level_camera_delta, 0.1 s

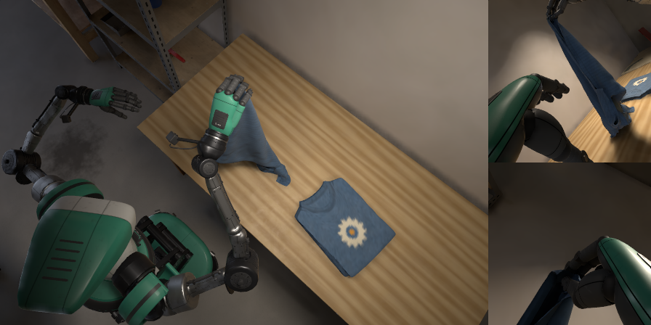R -22 638 416, 37 34 86, 14 -94 31, 0, tips 17 49 120, 21 62 127, 4 57 126, -12 49 122, -28 52 109. L -417 954 503, 72 68 -14, -67 74 9, 96, tips 15 12 123, 21 -106 124, 4 -106 125, -13 -107 122, -28 -104 102. Base. Camera 2077, 0 95 31, 100 0 0

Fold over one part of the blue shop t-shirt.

R501474503506498497500t505531479i499468485m501486492r500500500l500501500 L506503497500504496500
